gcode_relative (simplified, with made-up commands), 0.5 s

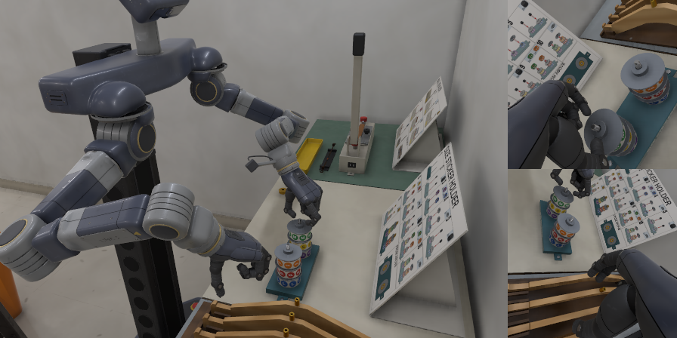R 396 -363 182, 0 0 -100, 60 80 0, 65, tips 15 7 125, 24 87 125, 6 87 125, -10 40 66, -21 39 60. L 441 -48 114, 0 0 -100, -89 46 0, 22, tips 16 -20 106, 17 -70 108, 7 -44 69, -10 -41 61, -22 -40 56. Base. Camera 637 -874 697, -32 83 -45, 94 34 -5

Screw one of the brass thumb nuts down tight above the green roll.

T2 G91 G1 X-8.2 Y40.0 Z17.6 A0.1 B-0.1 C3.8 S18.2
T2 M100 (thumb) 0.2 -1.6 0.0
T2 M100 (middle) 0.0 0.5 2.5
T2 M100 (ring) 0.1 -0.3 3.7
T2 M100 (little) 0.1 0.3 1.8
